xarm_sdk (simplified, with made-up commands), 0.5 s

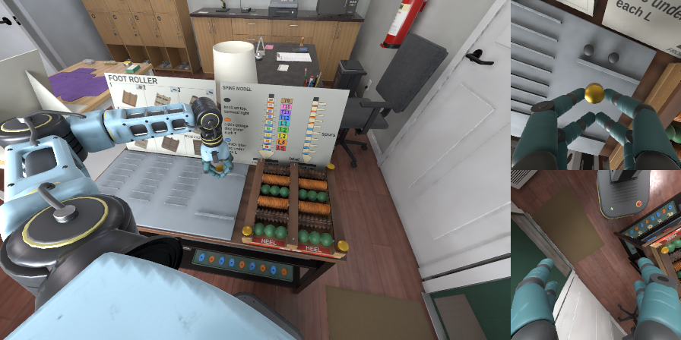R 316 -301 264, 0 0 -100, 16 99 0, 112, tips 19 -66 131, 19 66 131, -19 66 131, -19 -66 131. L 392 368 76, 1 0 -100, 69 -72 1, 20, tips 18 17 131, 19 -20 131, -19 -7 127, -19 7 127. Base. Head 33 49. Camera 117 43 548, 55 36 -75, 55 -84 0
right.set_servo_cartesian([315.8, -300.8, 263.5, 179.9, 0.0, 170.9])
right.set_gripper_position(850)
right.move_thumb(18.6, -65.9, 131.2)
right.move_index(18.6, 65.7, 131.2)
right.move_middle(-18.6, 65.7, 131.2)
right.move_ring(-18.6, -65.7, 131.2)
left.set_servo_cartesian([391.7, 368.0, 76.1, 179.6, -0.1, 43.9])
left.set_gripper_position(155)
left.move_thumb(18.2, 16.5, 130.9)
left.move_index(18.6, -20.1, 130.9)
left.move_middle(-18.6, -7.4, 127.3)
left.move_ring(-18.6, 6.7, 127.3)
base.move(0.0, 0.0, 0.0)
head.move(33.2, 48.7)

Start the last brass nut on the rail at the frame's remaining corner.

right.set_servo_cartesian([316.2, -301.1, 263.3, 179.9, 0.0, 170.9])
left.set_servo_cartesian([444.8, 329.8, 103.5, 179.9, 0.0, 72.6])
left.set_gripper_position(42)
left.move_thumb(18.3, 8.7, 128.3)
left.move_index(18.6, -5.3, 125.9)
left.move_middle(-18.6, -5.6, 126.5)
left.move_ring(-18.6, 5.2, 126.8)
base.move(0.1, -0.1, 0.0)
